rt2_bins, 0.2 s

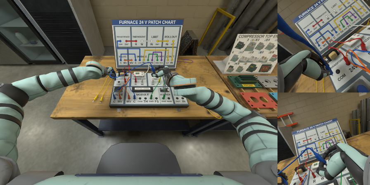R 497 -75 237, 44 77 -47, 87 -49 0, 3, tips 16 26 90, 17 47 92, 6 37 53. L 588 174 107, 11 -21 -97, -99 0 -11, 0, tips 12 -30 104, 20 -48 106, 4 -38 102. Base. Head 0 49. Camera 119 0 572, 58 0 -81, 0 -100 0

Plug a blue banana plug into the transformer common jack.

0 128 128 128 128 128 128 255 128 128 128 128 128 128 128 128 128 129 124 127 117 130 128 255 128 128 128 128 128 128 128 128 128 128 128 128 128 128
